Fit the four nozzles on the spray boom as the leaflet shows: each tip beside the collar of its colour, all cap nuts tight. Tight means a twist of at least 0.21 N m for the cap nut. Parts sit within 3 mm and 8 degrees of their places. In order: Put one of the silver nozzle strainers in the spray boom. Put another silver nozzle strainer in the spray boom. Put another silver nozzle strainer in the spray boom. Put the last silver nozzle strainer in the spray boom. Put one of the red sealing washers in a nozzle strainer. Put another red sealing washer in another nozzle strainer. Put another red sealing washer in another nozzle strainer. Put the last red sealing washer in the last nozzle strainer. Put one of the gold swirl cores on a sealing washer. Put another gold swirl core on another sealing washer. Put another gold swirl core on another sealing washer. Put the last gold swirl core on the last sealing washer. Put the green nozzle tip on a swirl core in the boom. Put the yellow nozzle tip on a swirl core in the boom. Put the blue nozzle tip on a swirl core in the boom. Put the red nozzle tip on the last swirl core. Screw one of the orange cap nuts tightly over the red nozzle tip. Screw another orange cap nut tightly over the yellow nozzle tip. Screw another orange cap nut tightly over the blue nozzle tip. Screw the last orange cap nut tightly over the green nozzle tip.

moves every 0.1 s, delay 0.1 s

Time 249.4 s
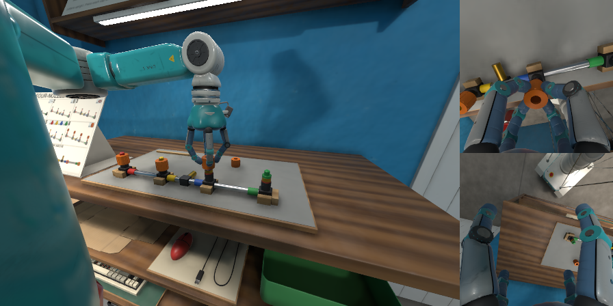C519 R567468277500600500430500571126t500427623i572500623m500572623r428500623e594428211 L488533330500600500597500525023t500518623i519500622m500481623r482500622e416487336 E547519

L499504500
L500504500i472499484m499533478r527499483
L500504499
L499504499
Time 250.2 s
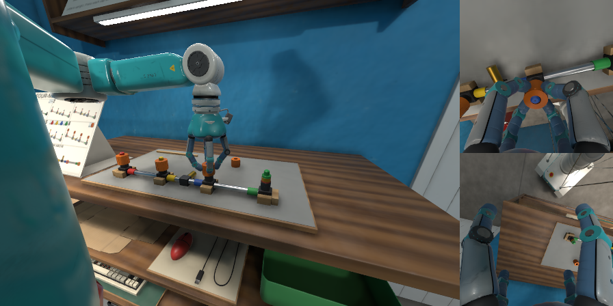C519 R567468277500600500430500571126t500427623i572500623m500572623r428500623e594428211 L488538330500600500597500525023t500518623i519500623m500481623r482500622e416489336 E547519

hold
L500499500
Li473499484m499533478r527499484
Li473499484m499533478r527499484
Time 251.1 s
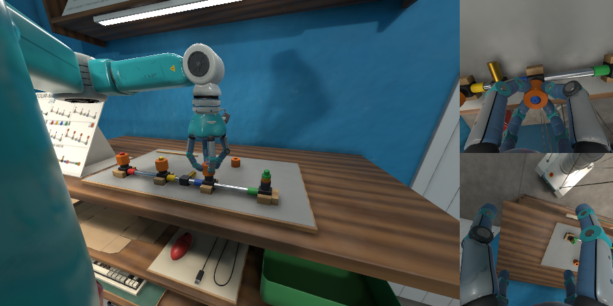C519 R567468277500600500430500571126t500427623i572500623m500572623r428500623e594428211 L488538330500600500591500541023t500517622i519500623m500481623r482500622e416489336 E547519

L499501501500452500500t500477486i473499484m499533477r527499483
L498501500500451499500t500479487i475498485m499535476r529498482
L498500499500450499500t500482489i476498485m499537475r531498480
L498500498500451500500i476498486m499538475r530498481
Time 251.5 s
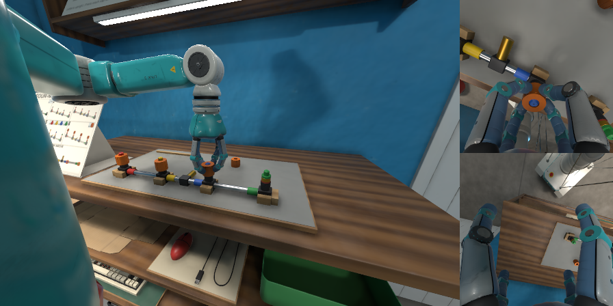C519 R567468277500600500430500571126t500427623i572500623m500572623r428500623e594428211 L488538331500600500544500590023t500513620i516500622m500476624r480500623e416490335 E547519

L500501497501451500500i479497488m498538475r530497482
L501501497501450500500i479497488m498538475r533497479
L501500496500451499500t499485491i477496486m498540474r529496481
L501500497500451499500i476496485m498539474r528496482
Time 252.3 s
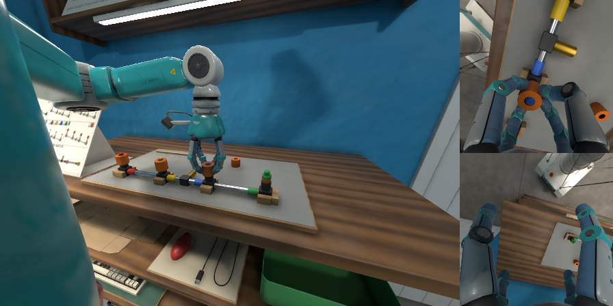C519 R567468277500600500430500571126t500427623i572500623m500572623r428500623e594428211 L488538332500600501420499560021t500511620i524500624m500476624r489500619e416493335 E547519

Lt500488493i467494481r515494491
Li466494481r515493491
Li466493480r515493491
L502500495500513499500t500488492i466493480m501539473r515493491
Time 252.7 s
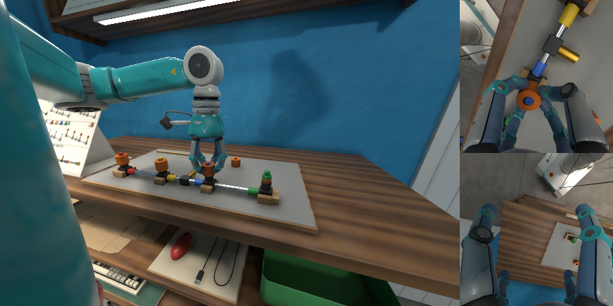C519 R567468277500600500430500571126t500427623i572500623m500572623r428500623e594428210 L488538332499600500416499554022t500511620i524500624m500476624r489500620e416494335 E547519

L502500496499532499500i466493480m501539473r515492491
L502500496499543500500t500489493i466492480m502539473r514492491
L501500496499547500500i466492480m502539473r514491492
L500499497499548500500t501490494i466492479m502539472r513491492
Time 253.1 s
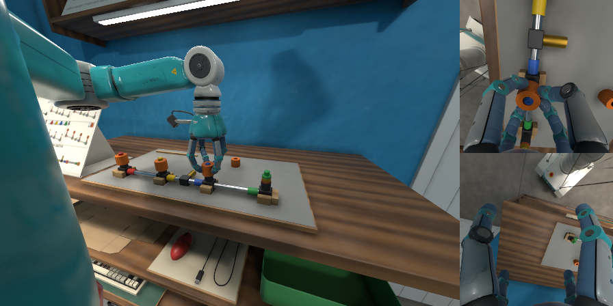C519 R567468277500600500430500571126t500427623i572500623m500572623r428500623e594428210 L489538332500600500449500586021t500511620i524500624m500476624r489500619e416493335 E547519

L499499497499548501500t501490494i466491479m503540472r513491493
L498500497500548501500t501491495i466491479m503540472r512490493
L498500498500548500500t501491495i466491479m503540472r512490493
L498501498500548500500t501491495i466490479m503540471r512490493
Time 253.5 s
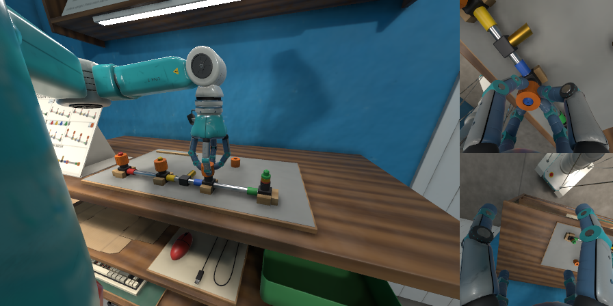C519 R567468277499600500430500571126t500427623i572500623m500572623r428500623e593428211 L490538331500600500515500599021t500511620i523500624m500476624r489500620e417492336 E547519

L497501499499546500500t501491495i466490479m504540471r512490493
L496500499499535501500t501492495i466490479m504540472r511491494
L496500500500523501500t501492495i466489479m504540472r511491494
L496500500500518500500t501492495i466489479m504540472r511491494
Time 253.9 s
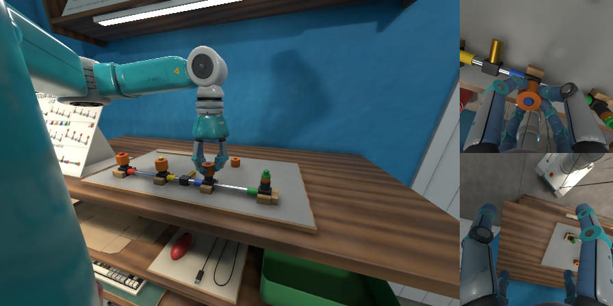C519 R567468277499600500430500571126t500427623i572500623m500572623r428500623e593428211 L490538331500600500565500576022t500511620i523500624m500476624r489500620e418491336 E547519

L496500500500517500500t501492496i466489479m504540472r511491494
L496500501500517501500t501492496i466489479m504540472r511491494
L496501501500517501500t501492496i466489479m504540472r511491494
L496500501500519500500t502492495i466490478m504540472r511491494
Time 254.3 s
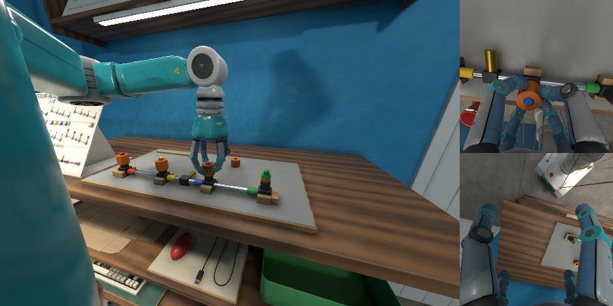C519 R567468277500600500430500571126t500427623i572500623m500572623r428500623e594428211 L490538330500600500581500558022t500511621i523500624m500476624r489500620e418490336 E547519

L496500501500529500500t502492495i466490478m504540472r510491494
L496501501500540501500t502492495i466490478m504540472r510491494
L497500501500538501500t502492496i466490478m505540472r510491495
L497500502500528500500t502492496i466490478m505540472r510491495
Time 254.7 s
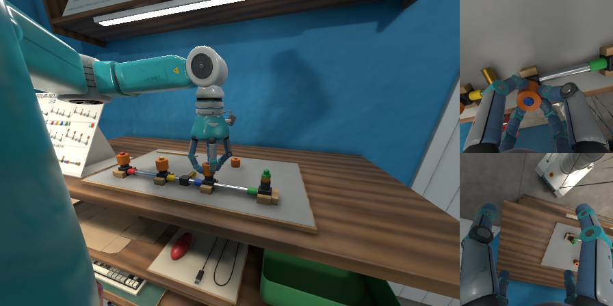C519 R567468277500600500430500571126t500427623i572500623m500572623r428500623e594428211 L490538329500600500599500516022t500511620i523500624m500476624r488500620e418490337 E547519

L498500502500520500500t502492496i466490478m505540472r510491495
L498500502500517500500t502492496i466490478m505540472r510491495
L498500502500517500500t502492496i465490477m505540472r509491495
L499500502501517500500t502493496i465490477m505540472r509491495
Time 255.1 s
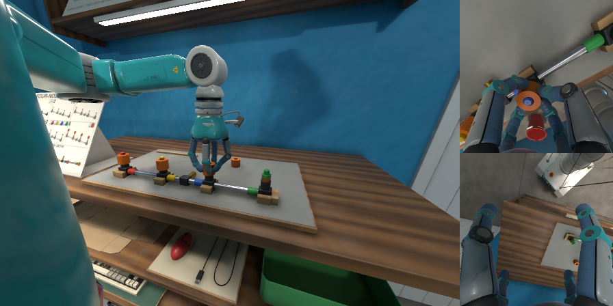C519 R567468277500600500430500571126t500427623i572500623m500572623r428500623e594428211 L490538329500600499599500488022t500511621i523500624m500476624r489500620e418489337 E547519

L499500503501516500500t502493496i465490477m505540472r509491495
L499500502500523500500t502493496i465490477m505540472r509491496
L499500502500536500500t502493496i465490477m505540472r509491496
L500500502500542500500t503493496i465490477m505540472r508491496
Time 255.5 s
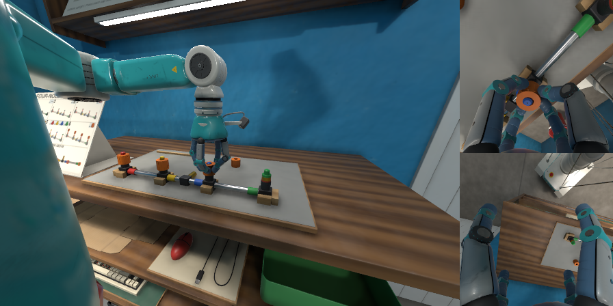C519 R567468277500600500430500571126t500427623i572500623m500572623r428500623e594428211 L489538329499600500591501458022t500511620i523500624m500476624r488500620e418488337 E547519

L501500502500533499500t502493496i466490477m505540472r509491495
L502499502500523499500t502493496i466490477m505540472r509491495
L502499502500518499500t502493497i466490478m505540472r509491496
L503499502500518499500t502493497i466490478m505540472r509491496
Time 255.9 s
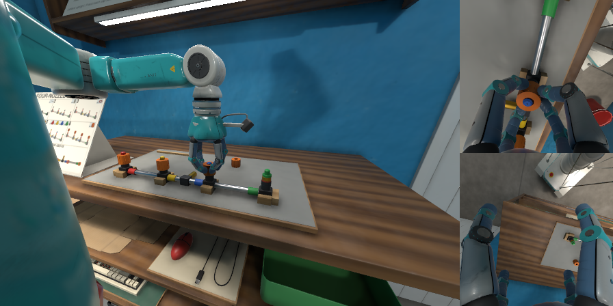C519 R567468277500600500430500571126t500427623i572500623m500572623r428500623e594428211 L489539329499600500565500424022t500511620i523500623m500475624r488500620e417487336 E547519

L503499502500517499500t502493497i466490478m505540472r509491496
L503499502500517500500t502493496i466490478m505540472r509491495
L503500502501517500500t502493496i466490478m505540472r509491495
L504500501501517499500t502493496i466490478m505540472r509491495
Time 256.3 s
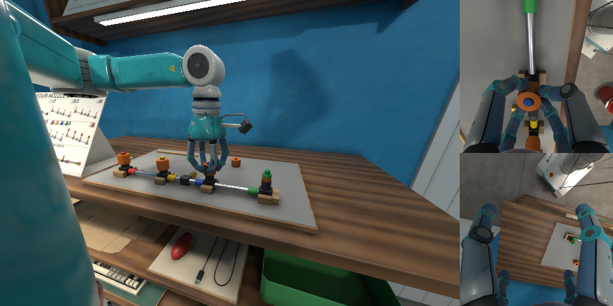C519 R567468277500600500430500571126t500427623i572500623m500572623r428500623e594428211 L488539329499600499546500411022t500511621i523500623m500475624r488500620e417486336 E547519

L504499501500517499500t502493496i466490478m505540472r509491495
L504499501500517499500t502493496i466490478m505540472r510491495
L504499501500518499500t502493496i466490478m505540472r509491495
L504499501500518499500t502493496i466490478m505540472r510491495
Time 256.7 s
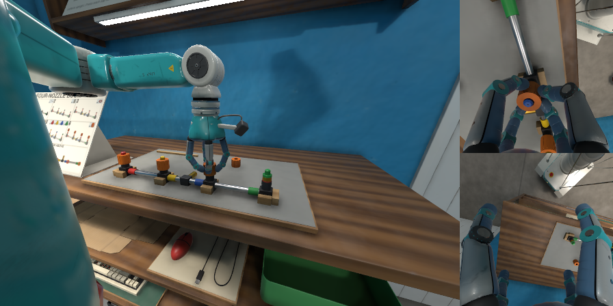C519 R567468277500600500430500571126t500427623i572500623m500572623r428500623e594428211 L488539329499600500524500403023t500511620i522500623m500475624r488500620e416486336 E547519

L504499500500517499500t502493497i466490478m505540472r510491495
L504499500500518499500t502493497i466490478m505540472r510491495
L504499500500529499500t502493497i466490478m505540472r510491495
L504499499500541499500t502493496i466490478m505540472r510491495
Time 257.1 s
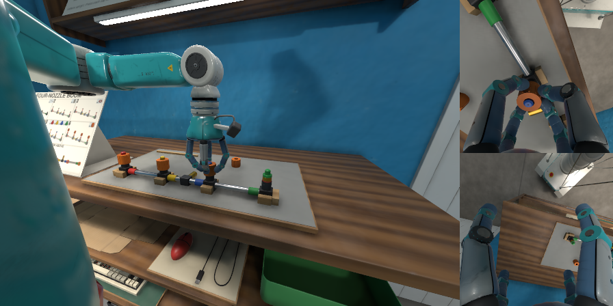C519 R567468277500600500430500571126t500427623i572500623m500572623r428500623e594428211 L488539329499600500499500400023t500512621i522500623m500475624r488500620e416485336 E547519

L504499499500541499500t502493496i467490478m505540472r510491495
L504499498500530499500t502493496i467490479m505540472r511491495
L505499498500521499500t502493496i467490479m505540472r511491494
L505499497499518499500t502493496i467490479m505540472r511491494
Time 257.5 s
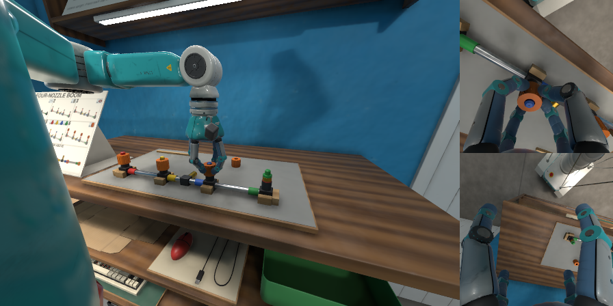C519 R567468277500600500430500571126t500427623i572500623m500572623r428500623e594428211 L487539329499600501452500412023t500512621i522500622m500475624r487500621e415484336 E547519

L505498497499518499500t502493496i467490479m505540472r512491494
L505499497499517499500t502493496i467490479m505540472r512491494
L505499497500517499500t502492496i467490479m505540472r512491494
L504499497500523499500t502492496i467490479m505540472r512491494
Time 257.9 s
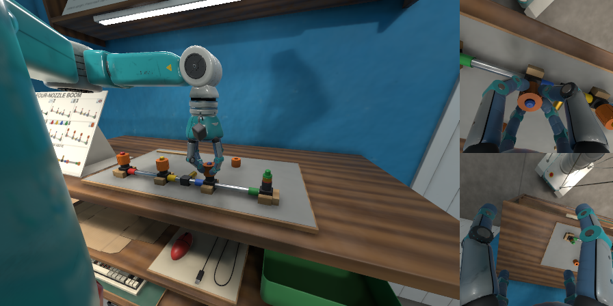C519 R567468277500600500430500571126t500427623i572500623m500572623r428500623e594428211 L487539329499600500434500425023t500512621i522500622m500475624r487500620e415483336 E547519

L504499497499536499500t502492496i467490479m505540472r512491494
L504499498499543500500t502492496i467490479m505540472r512491494
L503499497499533500500t502492496i467490479m505540472r512491494
L503499497499519499500t502492496i467490479m505540472r512491494
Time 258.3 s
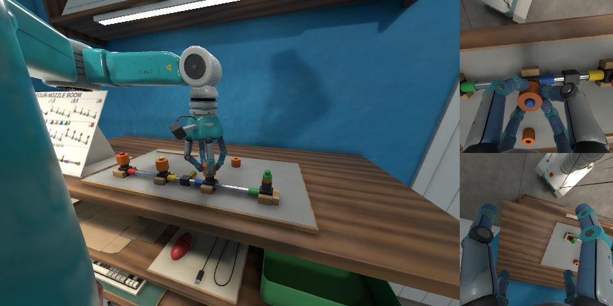C519 R567468277500600500430500571126t500427623i572500623m500572623r428500623e594428210 L487539330499600501407500464023t500512621i522500623m500475624r487500620e415483336 E547519

L502499496499509499500t502492496i467490479m505540472r512491494
L502499496499504500500t502492496i467490479m505540472r512491494
Lt502492496i467490479m505540472r511491494
Lt502492496i467490479m505540472r511491494
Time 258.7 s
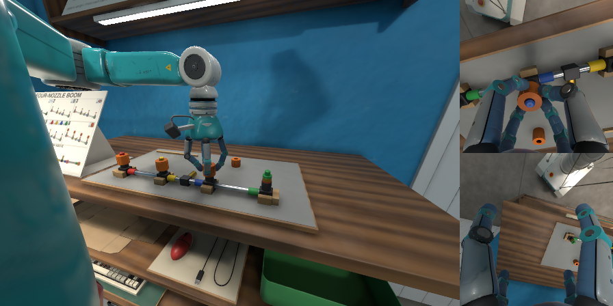C519 R567468277500600500430500571126t500427623i572500623m500572623r428500623e594428211 L487539330499600501403500474023t500512621i522500623m500475624r487500620e415482335 E547519

Lt502494497i472495485m504533481r509496496
L503499496t501498499i490497497m502512496r503497499
L504499496499500499500t500501500i501500500m500499500r499500500
L505499496t500502500i502500500m500498500r498500500
L505499496499496499500t500503500i503500500m500497500r497500500
L504499498500477500500t500503500i504500500m500496500r497500500
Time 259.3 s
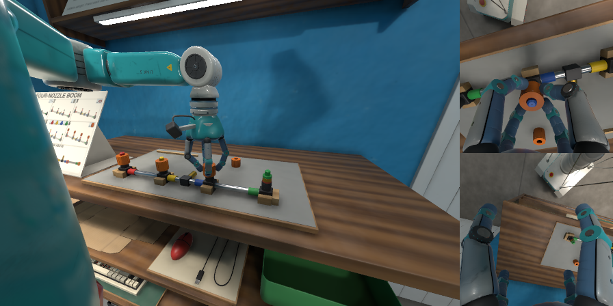C519 R567468277500600500430500571126t500427623i572500623m500572623r428500623e594428211 L487539330500600500404500473028t500515622i524500623m500473624r483500622e415483336 E547519

L504498498500457500500t500509500i504500500m500497499r493500500
L502498498500447499500t500510500i501500500m500501499r492500501
L501499499501444499500t500510500r491500501
L499499499501444500500t500504501r495500502
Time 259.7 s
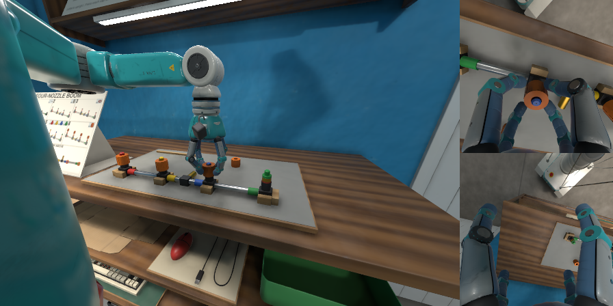C519 R567468277500600500430500571126t500427623i572500623m500572623r428500623e594428211 L488538330500600500439500421040t500525622i527500623m500471623r476500622e416484336 E547519

L499499499500444500500t500500501m500502500r498500501
L500499499500444499500
L500499500501444499500r501500500
L499498500501444500500
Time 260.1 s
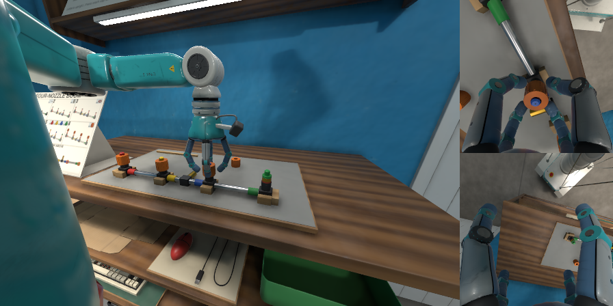C519 R567468277500600500430500571126t500427623i572500623m500572623r428500623e594428211 L488539330500600500517500401040t500527623i527500623m500473623r473500623e416485336 E547519

L499498499500444500500
L500499499500444500500
L500499500501444500500
L500499500501444500500
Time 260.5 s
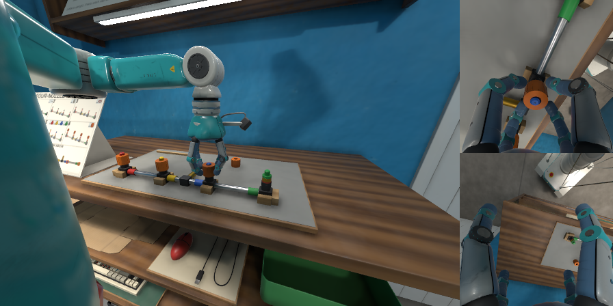C519 R567468277500600500430500571126t500427623i572500623m500572623r428500623e594428211 L488539330500600500584500447039t500526623i527500623m500474623r473500623e416487336 E547519

L499499499501444499500
L499499499501444499500
L499498499501444500500
L500499499500444500500
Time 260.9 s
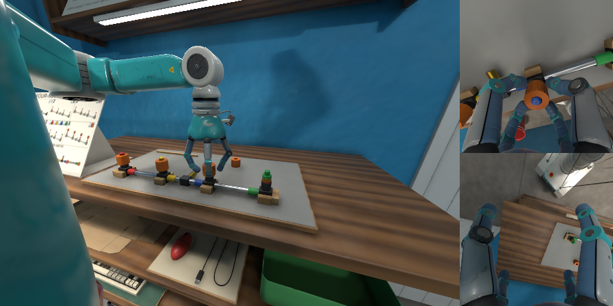C519 R567468277500600500430500571126t500427623i572500623m500572623r428500623e594428211 L488539330500600500597500526039t500526623i527500623m500474623r473500623e416488336 E547519

L500499500500444500500
L500499500501444500500
L500498499501443500500
L499499499501444499500
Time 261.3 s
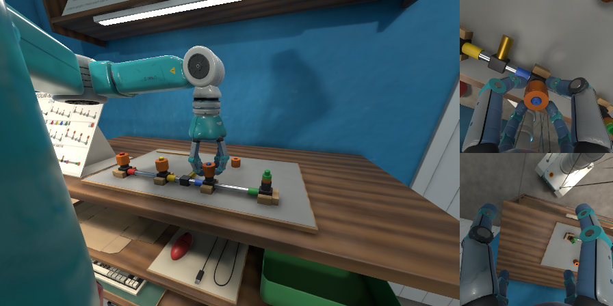C519 R567468277500600500430500571126t500427623i572500623m500572623r428500623e594428211 L488539330500600500545500589039t500526623i527500623m500474623r473500623e416490336 E547519

L499499499501444499500
L499499500500444500500
L500498500500444500500
L500499499501444500500
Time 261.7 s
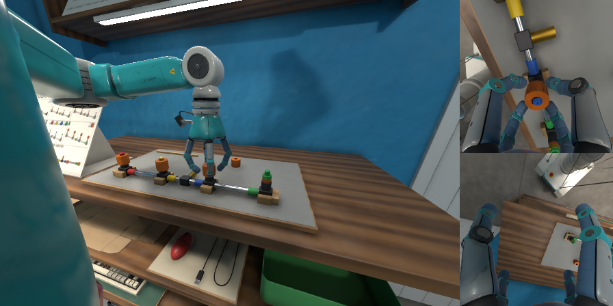C519 R567468277500600500430500571126t500427623i572500623m500572623r428500623e594428211 L488539330500600500465500594039t500526623i527500623m500474623r473500623e416492335 E547519

L500499499501447500500
L499499499500466500500
hold
hold
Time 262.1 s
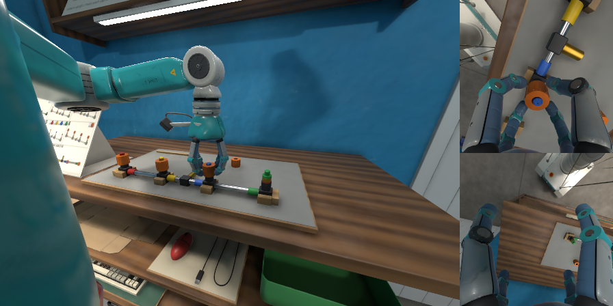C519 R567468277500600500430500571126t500427623i572500623m500572623r428500623e594428211 L488539330500600500418500557039t500526623i527500623m500474623r473500623e417494335 E547519

L500498500
Lt500495500i495500500m500505500r504500500
Lt500494500m500506500r505500500
L499499499500501500500i494500500r505500500
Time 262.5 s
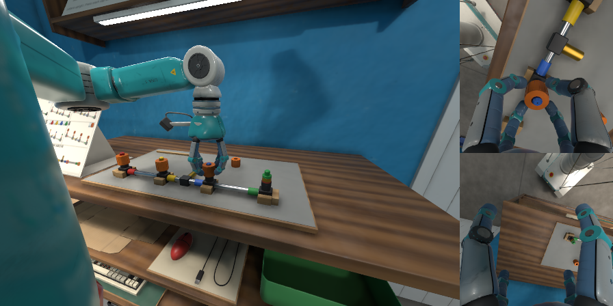C519 R567468277500600500430500571126t500427623i572500623m500572623r428500623e594428211 L488538330500600500418500557035t500524623i525500623m500475623r475500623e417494335 E547519

Lt500494500i494500500m500506500r505500500
L500499500500505500500t500499500i494500500m500506500r505500500
L500499500500521500500i494500500m500501500r501500500
L500500499500537500500t500493497i492500496m500508496r507500497
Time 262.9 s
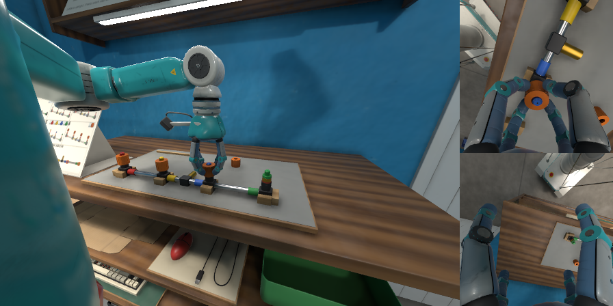C519 R567468277500600500430500571126t500427623i572500623m500572623r428500623e594428211 L488538330500600500422500563028t500521624i520500624m500480624r479500624e417493335 E547519

L499500500500545500500t500484492i481500489m500520489r519500490
L500499500499547500500t500477487i471500481m500529481r529500482
L500499499499547500500t500476486i470500480m500530480r531500480
L500499499500546500500t500477487
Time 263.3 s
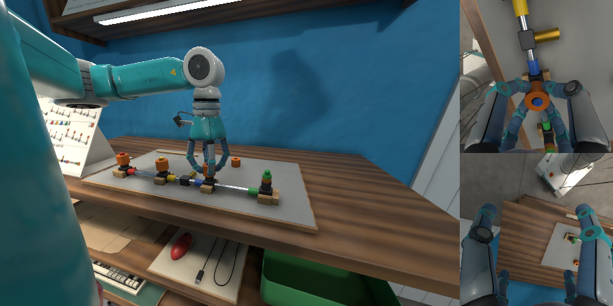C519 R567468277500600500430500571126t500427623i572500623m500572623r428500623e594428211 L488539330499600500476500597024t500519623i518500623m500482623r481500622e416492335 E547519

L500499499500547500500r529500482
L500500499499547500500
L500500499499547500500
L500500499499546500500
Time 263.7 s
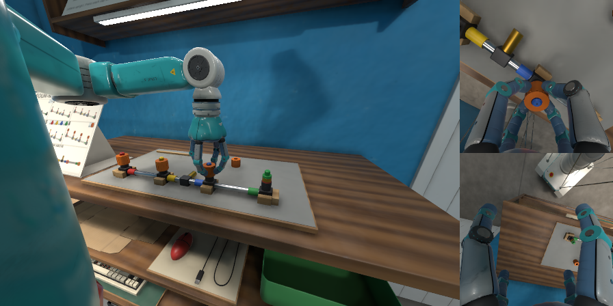C519 R567468277500600500430500571126t500427623i572500623m500572623r428500623e594428211 L488539330500600500544500590023t500519623i518500623m500482622r481500622e416490335 E547519

L500500499499546500500
L500500499499547500500
L500500499500547500500
L500500499500547500500
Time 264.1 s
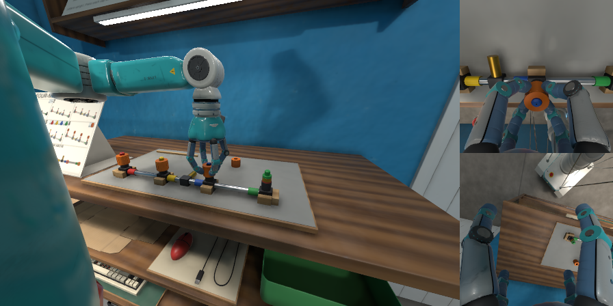C519 R567468277500600500430500571126t500427623i572500623m500572623r428500623e594428211 L488539330500600500591500541023t500519623i518500623m500482622r481500622e416489336 E547519

L500500499499547500500
L500499499499547501500
L499500499499547501500
L499500499500547500500
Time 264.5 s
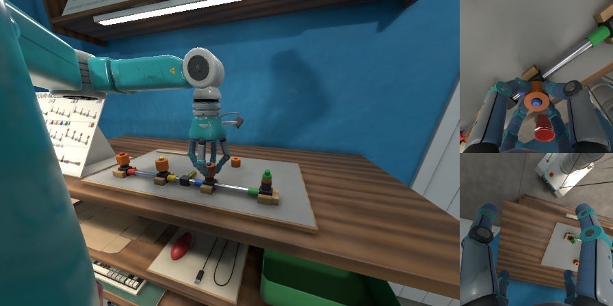C519 R567468277500600500430500571126t500427623i572500623m500572623r428500623e594428211 L489539330500600500596500473023t500519623i518500623m500482623r481500622e416487336 E547519

L499499499500546500500
L499500499500546501500
L499500499499546501500
L499499499499547501500
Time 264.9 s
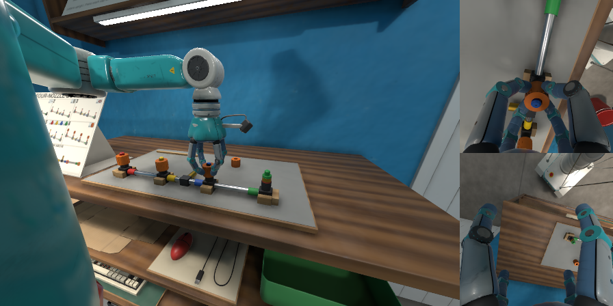C519 R567468277500600500430500571126t500427623i572500623m500572623r428500623e594428211 L489539330500600500558500418023t500519623i518500623m500482622r481500622e416486336 E547519

L499500499500547500500
L499500499500547500500
L499500499500547501500
L499500499500546501500
